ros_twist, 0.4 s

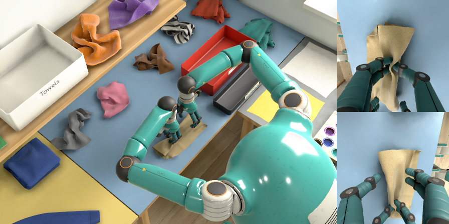R 470 -83 50, -2 0 -100, -100 0 2, 53, tips 0 -36 145, 12 35 147, -12 35 147. L 472 28 34, -2 -1 -100, 100 1 -2, 0, tips 0 6 143, 12 -8 145, -12 -8 145. Base. Camera -197 725 1614, 40 -41 -82, -76 -65 -4

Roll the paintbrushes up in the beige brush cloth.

right_twist: {linear: {x: 0.008, y: 0.003, z: -0.046}, angular: {x: 0.00, y: -0.02, z: 0.00}}
right_gripper: {position: 0.054}
right_thumb: {thumb_x: 0.000, thumb_y: 0.000, thumb_z: 0.000}
right_index: {index_x: 0.000, index_y: 0.000, index_z: 0.000}
right_middle: {middle_x: 0.000, middle_y: 0.000, middle_z: 0.000}
left_twist: {linear: {x: 0.000, y: 0.000, z: 0.000}, angular: {x: 0.00, y: 0.00, z: 0.00}}
left_gripper: {position: 0.000}
left_thumb: {thumb_x: 0.000, thumb_y: 0.000, thumb_z: 0.000}
left_index: {index_x: 0.000, index_y: 0.000, index_z: 0.000}
left_middle: {middle_x: 0.000, middle_y: 0.000, middle_z: 0.000}
cmd_vel: {linear: {x: 0.000, y: 0.000}, angular: {z: 0.000}}
